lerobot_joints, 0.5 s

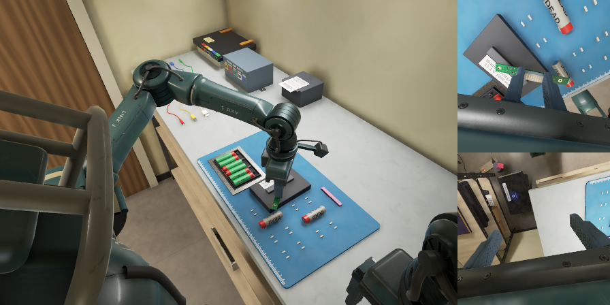R joints 137 50 -106 112 -55 98 -120, 362 -205 239, 0 0 -100, 0 100 0, 110. L joints 112 36 -113 96 -73 79 5, 480 164 72, 0 0 -100, -77 -64 0, 29. Torso joints 316. Base. Camera 190 -206 634, 29 68 -68, 87 -48 -10
{"right_j1.pos": 136.7, "right_j2.pos": 49.8, "right_j3.pos": -106.3, "right_j4.pos": 111.8, "right_j5.pos": -55.3, "right_j6.pos": 98.1, "right_j7.pos": -119.8, "right_grip.pos": 100, "left_j1.pos": 112.1, "left_j2.pos": 36.0, "left_j3.pos": -113.0, "left_j4.pos": 96.4, "left_j5.pos": -73.1, "left_j6.pos": 78.9, "left_j7.pos": 4.8, "left_grip.pos": 26, "t1.pos": 315.7, "forward.pos": 0.0, "left.pos": 0.0, "turn_left.pos": 0.0}

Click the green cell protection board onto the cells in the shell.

{"right_j1.pos": 136.6, "right_j2.pos": 49.8, "right_j3.pos": -106.3, "right_j4.pos": 111.9, "right_j5.pos": -55.4, "right_j6.pos": 98.1, "right_j7.pos": -119.7, "right_grip.pos": 100, "left_j1.pos": 115.3, "left_j2.pos": 51.5, "left_j3.pos": -118.2, "left_j4.pos": 96.2, "left_j5.pos": -75.6, "left_j6.pos": 80.9, "left_j7.pos": 24.3, "left_grip.pos": 16, "t1.pos": 316.7, "forward.pos": -0.2, "left.pos": 0.0, "turn_left.pos": 0.0}
